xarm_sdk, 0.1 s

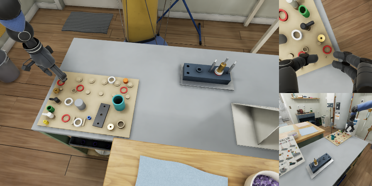R 674 -632 71, 0 1 -100, -78 -63 0, 39, tips 0 -32 159, 15 30 160, -15 30 160. Base. Camera 1214 -358 704, -47 11 -88, 26 96 -2
arm.set_servo_cartesian([673.7, -632.0, 71.1, -180.0, 0.5, -50.9])
arm.set_gripper_position(219)
arm.move_thumb(0.0, -31.9, 159.1)
arm.move_index(15.2, 29.8, 160.1)
arm.move_middle(-15.2, 29.8, 160.2)
base.move(0.0, 0.0, 0.0)

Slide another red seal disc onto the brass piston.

arm.set_servo_cartesian([671.9, -639.6, 54.9, -180.1, -0.1, -50.4])
arm.move_thumb(0.0, -31.8, 159.1)
arm.move_index(15.2, 29.9, 160.0)
arm.move_middle(-15.2, 29.9, 160.1)
base.move(0.1, 0.2, 0.0)
